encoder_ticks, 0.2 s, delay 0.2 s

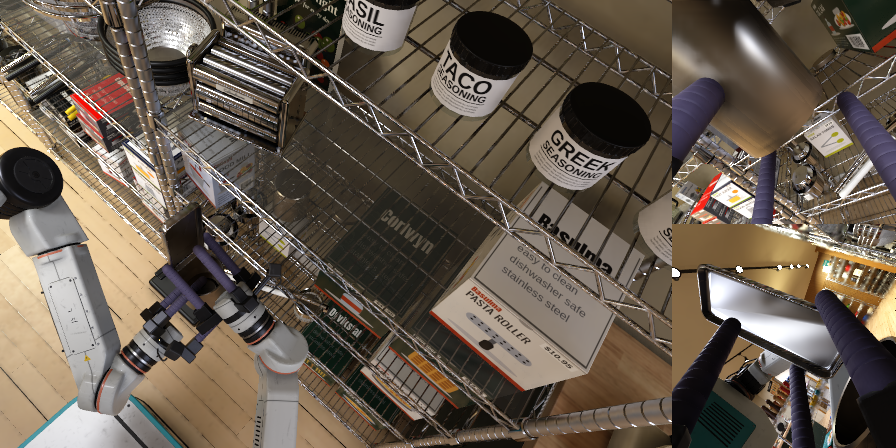R joints 15 31 144 105 138 61 -90, 499 32 240, -1 87 48, 86 25 -44, 82. L joints 64 19 52 114 -156 -157 152, 504 20 76, 99 0 15, 7 -87 -49, 100. Torso joints 738. Camera 338 -263 937, 47 19 -86, 63 -76 17
2224,2396,3681,3241,3617,2747,1026,82,2778,2268,2644,3349,277,267,3781,100,738

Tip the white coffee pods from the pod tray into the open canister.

2252,2423,3663,3270,3599,2693,1090,67,2779,2268,2642,3347,276,269,3782,83,738
